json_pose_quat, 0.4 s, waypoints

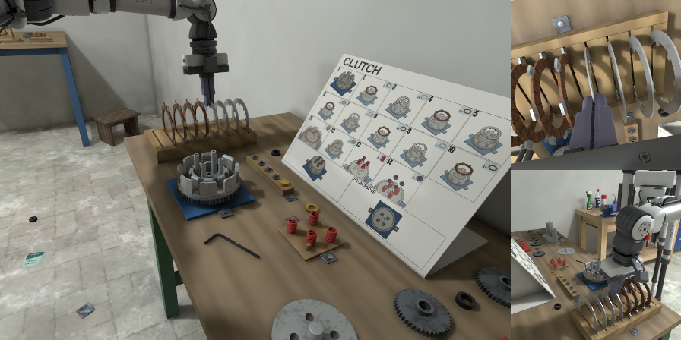R 818 -94 118, -13 -15 -98, 74 -68 0, 1. Base. Camera 71 -459 392, 83 25 -51, 31 -95 5
{"arm": {"position": [0.818, -0.094, 0.118], "rotation": [0.041, 0.911, 0.400, -0.091], "gripper": 0.001}, "base": [0.000, 0.000, 0.000]}

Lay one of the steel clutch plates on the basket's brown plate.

{"arm": {"position": [0.802, -0.099, 0.225], "rotation": [0.082, 0.918, 0.379, -0.084], "gripper": 0.000}}
